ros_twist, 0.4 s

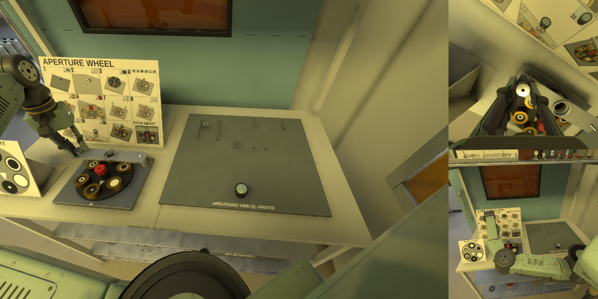R 799 184 883, 0 0 -100, -3 -100 0, 23. Base. Camera 226 -38 1309, 59 -32 -74, -48 -88 0

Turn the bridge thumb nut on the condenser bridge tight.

twist: {linear: {x: 0.001, y: 0.001, z: 0.000}, angular: {x: 0.00, y: 0.00, z: -0.10}}
gripper: {position: 0.013}
cmd_vel: {linear: {x: 0.000, y: 0.000}, angular: {z: 0.000}}
